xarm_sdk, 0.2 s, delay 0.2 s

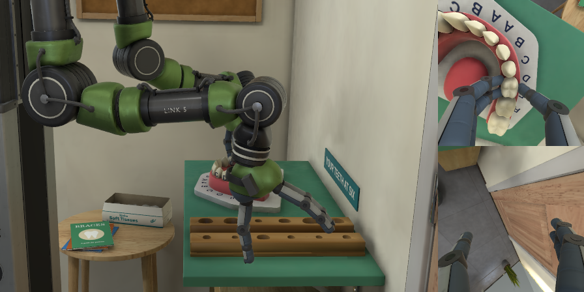R 488 -264 169, 50 -5 -87, 86 -9 50, 126, tips 0 -75 146, 12 74 147, -12 74 147. L 330 522 69, 0 -1 -100, -48 88 -1, 20, tips 0 18 145, 12 -20 146, -12 -19 146. Base. Camera 473 -1195 581, -10 96 -27, 99 11 2
right.set_servo_cartesian([488.3, -263.7, 169.0, 150.0, 0.1, 84.3])
right.set_gripper_position(850)
right.move_thumb(0.0, -74.9, 145.6)
right.move_index(11.5, 73.7, 146.7)
right.move_middle(-11.5, 73.7, 146.7)
left.set_servo_cartesian([330.3, 521.5, 68.7, -179.6, -0.1, -151.1])
left.set_gripper_position(138)
left.move_thumb(0.0, 18.2, 144.9)
left.move_index(11.5, -19.8, 146.3)
left.move_middle(-11.5, -19.0, 146.4)
base.move(0.0, 0.0, 0.0)

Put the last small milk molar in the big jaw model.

right.set_servo_cartesian([488.4, -263.4, 169.0, 150.0, 0.1, 84.3])
right.move_index(11.5, 73.6, 146.8)
right.move_middle(-11.5, 73.6, 146.8)
left.set_servo_cartesian([330.3, 521.8, 74.1, -179.6, -0.1, -151.1])
left.set_gripper_position(171)
left.move_thumb(0.0, 21.5, 145.0)
left.move_index(11.5, -22.8, 146.3)
left.move_middle(-11.5, -21.9, 146.4)
base.move(0.1, -0.1, 0.0)
